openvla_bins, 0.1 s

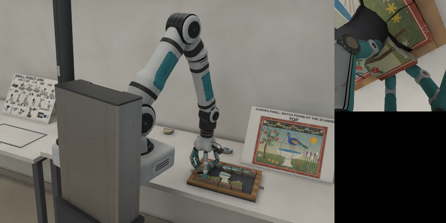R 164 246 1392, -5 94 33, -93 -17 33, 46, tips 0 -30 147, 108 -35 132, 18 26 146, -18 25 146, -108 -35 132. Base. Camera 746, 5 -94 -33

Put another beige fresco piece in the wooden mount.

128 129 128 128 128 126 50 128 128 128 128 128 128 128 128 128 128 128 128 128 128 128 128 128 128
